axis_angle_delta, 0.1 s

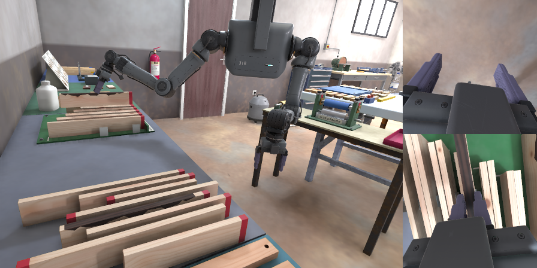R 47 -876 194, 25 -39 -88, -85 -53 0, 17. L 460 54 26, 0 0 -100, 0 -100 0, 94. Base. Camera 1372 -202 489, -93 -4 -35, -7 99 7

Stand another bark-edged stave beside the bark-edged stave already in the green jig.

right position: -4.6 -2.5 0.1; rotation: -0.45 0.56 -0.70 0.3; gripper: 0.0
left position: 0.0 0.0 0.0
base: 0.0 0.0 0.0
